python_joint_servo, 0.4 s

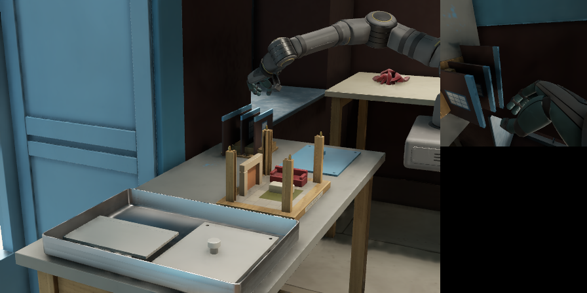R joints 24 68 73 80 -120 90 45, 614 19 197, -5 -70 -71, 100 -7 0, 18, tips 13 24 104, 17 54 105, 3 55 105. Torso joints 559. Base. Camera 38 1675 538, 38 -88 -28, -92 -40 0
arm.servo_j([0.416, 1.194, 1.280, 1.400, -2.099, 1.565, 0.786])
arm.gripper.move(0.018)
arm.move_thumb(0.013, 0.024, 0.104)
arm.move_index(0.017, 0.054, 0.105)
arm.move_middle(0.003, 0.055, 0.105)
torso.move(0.559)
base.move(0.000, 0.000, 0.000)

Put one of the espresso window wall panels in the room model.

arm.servo_j([0.404, 1.307, 1.190, 1.416, -2.191, 1.515, 0.895])
